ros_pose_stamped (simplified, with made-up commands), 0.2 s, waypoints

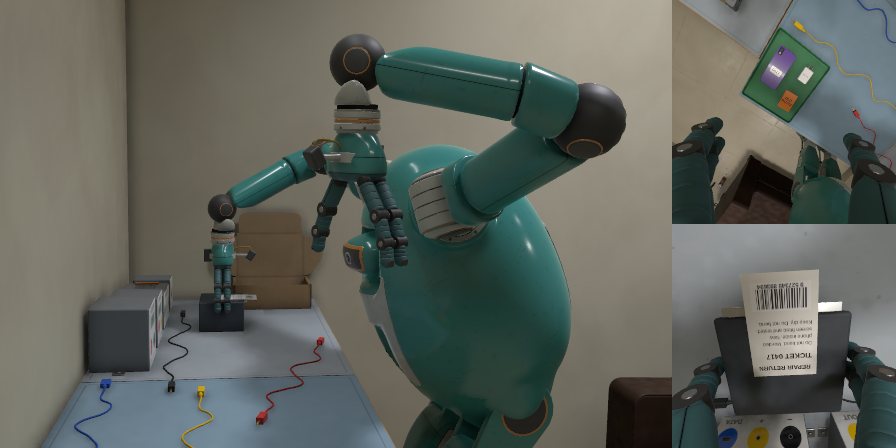R 416 -496 826, -1 0 -100, 3 100 0, 125, tips 0 -72 146, 12 70 147, -12 70 147. L 265 471 1092, 0 0 -100, 50 -87 0, 126, tips 0 75 145, 12 -74 147, -12 -74 147. Base. Camera 450 1436 1224, -16 -98 -10, -99 16 1
right_pose: {position: {x: 0.4162, y: -0.4958, z: 0.8264}, orientation: {x: -0.016, y: -1.000, z: 0.002, w: 0.004}}
right_gripper: {position: 0.1248}
right_thumb: {thumb_x: 0.0000, thumb_y: -0.0718, thumb_z: 0.1459}
right_index: {index_x: 0.0115, index_y: 0.0701, index_z: 0.1467}
right_middle: {middle_x: -0.0115, middle_y: 0.0701, middle_z: 0.1467}
left_pose: {position: {x: 0.2655, y: 0.4714, z: 1.0916}, orientation: {x: 0.966, y: 0.259, z: 0.002, w: 0.002}}
left_gripper: {position: 0.1261}
left_thumb: {thumb_x: 0.0000, thumb_y: 0.0751, thumb_z: 0.1455}
left_index: {index_x: 0.0115, index_y: -0.0740, index_z: 0.1466}
left_middle: {middle_x: -0.0115, middle_y: -0.0740, middle_z: 0.1466}
base: {forward: 0.0000, left: 0.0000, turn_left: 0.000}

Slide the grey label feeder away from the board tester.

right_pose: {position: {x: 0.4162, y: -0.4958, z: 0.8245}, orientation: {x: -0.016, y: -1.000, z: 0.002, w: 0.003}}
right_gripper: {position: 0.0985}
right_thumb: {thumb_x: 0.0000, thumb_y: -0.0165, thumb_z: 0.1449}
right_index: {index_x: 0.0115, index_y: 0.0245, index_z: 0.1481}
right_middle: {middle_x: -0.0115, middle_y: 0.0245, middle_z: 0.1481}
left_pose: {position: {x: 0.2650, y: 0.4717, z: 1.0917}, orientation: {x: 0.966, y: 0.259, z: 0.002, w: 0.002}}
base: {forward: 0.0000, left: -0.0002, turn_left: 0.000}
